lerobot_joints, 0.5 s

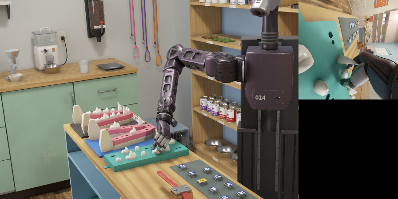R joints 82 135 -130 130 -20 -3 29, 206 -429 39, 42 -49 -77, 76 64 0, 19, tips 12 17 105, 13 61 106, 6 37 62, -8 34 55, -18 32 50. Torso joints 712. Base. Camera 1787 19 712, -92 -27 -27, -27 96 -5
{"j1.pos": 81.9, "j2.pos": 135.2, "j3.pos": -129.7, "j4.pos": 130.4, "j5.pos": -20.0, "j6.pos": -2.7, "j7.pos": 28.8, "grip.pos": 24, "thumb_x.pos": 12.5, "thumb_y.pos": 17.3, "thumb_z.pos": 104.7, "index_x.pos": 13.0, "index_y.pos": 61.5, "index_z.pos": 105.7, "middle_x.pos": 5.6, "middle_y.pos": 36.7, "middle_z.pos": 62.0, "ring_x.pos": -8.3, "ring_y.pos": 33.6, "ring_z.pos": 55.3, "little_x.pos": -17.9, "little_y.pos": 32.5, "little_z.pos": 49.7, "t1.pos": 711.9, "forward.pos": 0.0, "left.pos": 0.0, "turn_left.pos": 0.0}

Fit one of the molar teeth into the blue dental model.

{"j1.pos": 81.9, "j2.pos": 135.0, "j3.pos": -129.7, "j4.pos": 130.3, "j5.pos": -20.0, "j6.pos": -2.8, "j7.pos": 28.9, "grip.pos": 7, "thumb_x.pos": 12.5, "thumb_y.pos": 26.2, "thumb_z.pos": 104.7, "index_x.pos": 13.0, "index_y.pos": 50.9, "index_z.pos": 105.8, "middle_x.pos": 5.6, "middle_y.pos": 36.8, "middle_z.pos": 61.4, "ring_x.pos": -8.3, "ring_y.pos": 33.5, "ring_z.pos": 55.3, "little_x.pos": -17.7, "little_y.pos": 32.5, "little_z.pos": 49.7, "t1.pos": 711.8, "forward.pos": -0.1, "left.pos": 0.1, "turn_left.pos": 0.0}
